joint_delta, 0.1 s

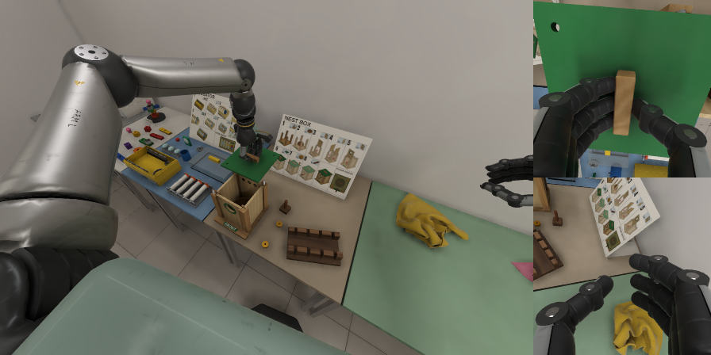R joints 34 86 -16 104 -58 28 134, 562 -380 411, 52 62 -58, 85 -39 35, 17, tips 0 -18 145, 23 16 146, 0 16 146, -23 16 146. L joints 109 36 -116 83 -73 14 125, 623 268 245, 7 -1 -100, -98 19 -8, 12, tips 0 17 145, 23 -13 146, 0 -13 147, -23 -13 146. Torso joints 805. Base. Head 20 48. Camera 129 25 729, 62 22 -75, 34 -94 0

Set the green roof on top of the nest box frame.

R501499499499499499499501t500500500i500500500m500500500r500500500 L547558474640511489570488t500476488i500512495m500513495r500512496 B500500500
